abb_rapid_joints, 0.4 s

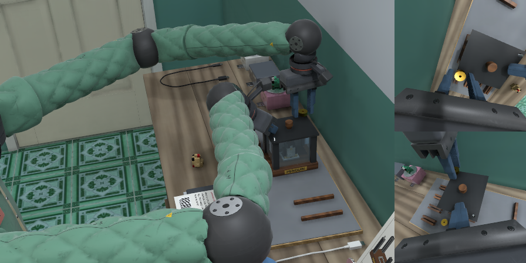R joints 100 16 -97 103 -124 59 67, 801 217 917, 60 38 -70, 54 -84 0, 0. L joints 88 41 -76 84 -93 102 -38, 899 278 919, 0 0 -100, -98 -18 0, 33. Torso joints 489. Camera 518 -1003 1732, 6 84 -54, 99 -14 -9
T_ROB_R: MoveAbsJ [99.9,16.2,-97.5,103.1,-123.7,59.5,67.1], vmax, fine, tool0;
T_ROB_R: g_MoveTo 0.0;
T_ROB_L: MoveAbsJ [88.1,41.4,-76.2,83.7,-93.2,102.1,-38.1], vmax, fine, tool0;
T_ROB_L: g_MoveTo 33.5;
Set_torso [488.9];

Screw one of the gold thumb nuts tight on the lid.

T_ROB_R: MoveAbsJ [99.8,16.2,-97.6,103.1,-123.5,59.5,67.0], vmax, fine, tool0;
T_ROB_R: g_MoveTo 0.4;
T_ROB_L: MoveAbsJ [88.1,41.4,-76.1,83.7,-93.3,102.2,-32.9], vmax, fine, tool0;
T_ROB_L: g_MoveTo 17.5;
